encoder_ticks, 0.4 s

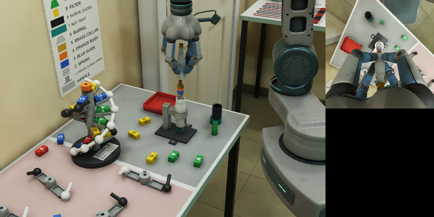R joints 95 -72 -3 109 0 74 -65, 332 -284 242, 0 0 -100, 74 67 0, 19, tips 0 -19 156, 19 0 157, 0 19 157, -19 0 157. Torso joints 552. Base. Camera 563 723 727, -14 -84 -52, -98 19 -3
3124,1227,2014,3287,2053,2889,1311,19,0,-19,156,19,0,157,0,19,157,-19,0,157,552,0,0,2048

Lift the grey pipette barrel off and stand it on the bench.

3128,1134,1885,3436,2041,2871,1523,5,0,-12,153,2,0,149,0,4,149,-4,0,149,552,0,0,2048
